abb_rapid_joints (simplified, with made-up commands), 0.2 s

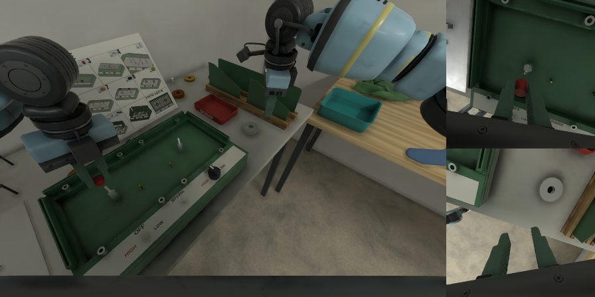R joints 124 22 -88 74 -85 97 -30, 590 -127 1032, 1 -1 -100, 99 -14 1, 32. L joints 122 56 -84 124 107 -107 -60, 370 259 1019, -17 11 -98, 75 -64 -20, 17. Torso joints 419. Base. Head 0 49. Camera 186 0 1323, 65 0 -76, 0 -100 0
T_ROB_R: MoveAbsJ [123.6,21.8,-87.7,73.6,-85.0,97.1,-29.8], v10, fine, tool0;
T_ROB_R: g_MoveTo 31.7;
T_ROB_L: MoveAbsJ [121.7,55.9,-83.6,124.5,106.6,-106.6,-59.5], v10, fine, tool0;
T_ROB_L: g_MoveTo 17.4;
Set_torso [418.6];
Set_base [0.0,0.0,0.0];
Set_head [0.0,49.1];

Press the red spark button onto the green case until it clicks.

T_ROB_R: MoveAbsJ [124.0,21.9,-87.5,73.6,-84.9,97.3,-29.9], v10, fine, tool0;
T_ROB_L: MoveAbsJ [120.8,45.3,-83.0,121.9,110.7,-104.4,-74.6], v400, fine, tool0;
T_ROB_L: g_MoveTo 0.0;
Set_torso [416.6];
Set_base [0.0,-0.2,0.0];
Set_head [0.2,49.1];
